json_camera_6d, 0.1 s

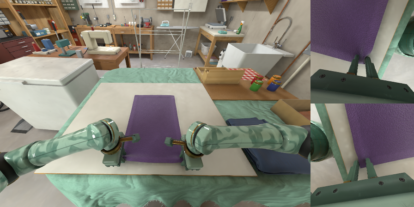R 119 240 455, -8 69 72, -2 -72 69, 22. L -142 232 462, 6 69 72, 2 72 -70, 21. Base. Head 0 42. Camera 1299, 0 -74 -67
{"right": {"position": [0.119, 0.240, 0.455], "rotation": [-0.996, -0.038, -0.074, -0.024, -0.723, 0.690], "gripper": 0.022}, "left": {"position": [-0.142, 0.232, 0.462], "rotation": [0.998, -0.053, -0.033, 0.015, 0.717, -0.696], "gripper": 0.021}, "base": [0.000, 0.000, 0.000], "head": [-0.001, 0.732]}

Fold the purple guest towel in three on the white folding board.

{"right": {"position": [0.119, 0.239, 0.458], "rotation": [-0.996, -0.039, -0.074, -0.023, -0.721, 0.693], "gripper": 0.017}, "left": {"position": [-0.142, 0.232, 0.465], "rotation": [0.998, -0.054, -0.033, 0.015, 0.716, -0.698], "gripper": 0.016}, "base": [0.000, 0.000, 0.000], "head": [-0.001, 0.732]}
